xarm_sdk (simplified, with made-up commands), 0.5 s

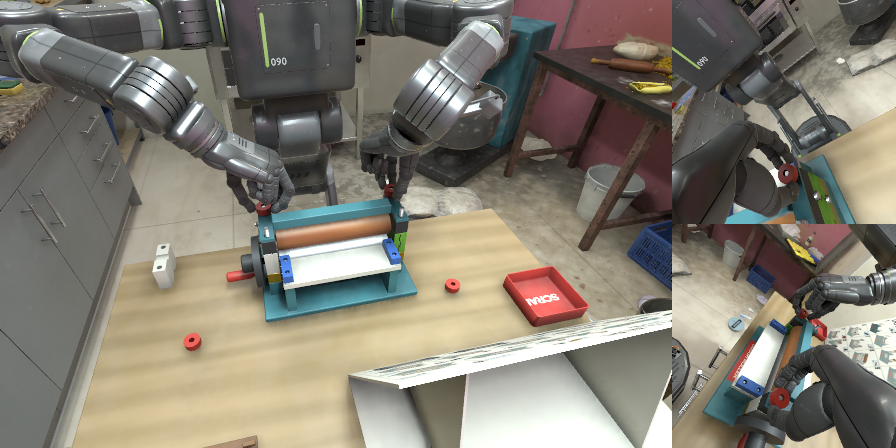R 460 -124 1059, 0 1 -100, 7 100 1, 22, tips 17 28 124, 24 65 125, 6 66 125, -10 40 59, -22 40 53. L 465 98 1059, 0 0 -100, 100 9 0, 22, tips 15 -29 124, 24 -65 125, 6 -67 125, -9 -40 60, -21 -39 54. Base. Camera 966 -115 1429, -75 17 -64, 23 97 -1
right.set_servo_cartesian([459.8, -124.0, 1059.2, 179.5, 0.0, 176.1])
right.set_gripper_position(199)
right.move_thumb(17.3, 28.3, 123.9)
right.move_index(23.9, 65.5, 124.7)
right.move_middle(6.2, 66.1, 124.8)
right.move_ring(-9.6, 40.4, 59.1)
right.move_little(-21.5, 40.5, 53.3)
left.set_servo_cartesian([465.4, 97.9, 1059.2, -180.0, 0.0, 95.2])
left.set_gripper_position(193)
left.move_thumb(15.1, -29.1, 123.8)
left.move_index(24.3, -65.4, 124.6)
left.move_middle(5.9, -66.6, 124.5)
left.move_ring(-9.4, -39.8, 59.7)
left.move_little(-21.3, -39.3, 54.1)
base.move(0.0, 0.0, 0.0)

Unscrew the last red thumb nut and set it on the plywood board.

right.set_servo_cartesian([459.7, -125.2, 1058.8, 179.7, 0.1, 191.9])
right.set_gripper_position(24)
right.move_thumb(16.5, 47.8, 118.0)
right.move_index(22.7, 55.9, 122.5)
right.move_middle(6.2, 55.9, 121.8)
right.move_ring(-9.5, 40.7, 62.4)
right.move_little(-20.4, 39.1, 56.4)
left.set_servo_cartesian([465.2, 97.5, 1059.3, -179.9, -0.2, 111.2])
left.set_gripper_position(32)
left.move_thumb(16.1, -39.0, 121.7)
left.move_index(22.8, -61.5, 124.4)
left.move_middle(6.0, -62.0, 123.8)
left.move_ring(-10.1, -40.2, 63.4)
left.move_little(-21.0, -39.2, 57.1)
base.move(0.0, -0.1, 0.0)
